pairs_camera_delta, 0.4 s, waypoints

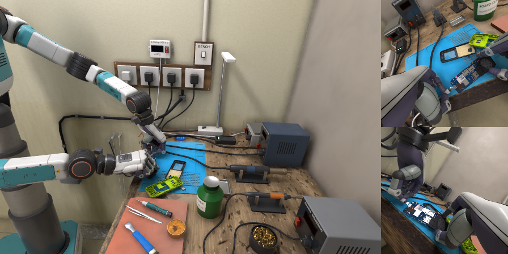R -134 151 712, 50 61 62, 81 -59 -8, 14, tips 15 21 122, 15 67 123, 7 33 70, -8 29 64, -17 31 57. L -157 117 827, -33 92 23, -93 -27 -25, 0, tips 16 -38 105, 20 -53 102, 7 -33 70, -8 -29 64, -17 -31 56. Camera 482, 4 -90 -43

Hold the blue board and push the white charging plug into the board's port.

R: position x=+0 y=+2 z=+1 rotation rx=+0.0 ry=+0.0 rz=+0.1 grip=-14 thumb thumb_x=+5 thumb_y=+38 thumb_z=-15 index index_x=+7 index_y=-39 index_z=-15 middle middle_x=+0 middle_y=+0 middle_z=+0 ring ring_x=+0 ring_y=+0 ring_z=-1 little little_x=+1 little_y=+0 little_z=+1 | L: position x=-1 y=+1 z=+0 rotation rx=-0.1 ry=-0.1 rz=-0.1 grip=+1 thumb thumb_x=+5 thumb_y=-23 thumb_z=-24 index index_x=+2 index_y=+10 index_z=-4 middle middle_x=+0 middle_y=+0 middle_z=+1 ring ring_x=-1 ring_y=+0 ring_z=-1 little little_x=+1 little_y=+0 little_z=+0
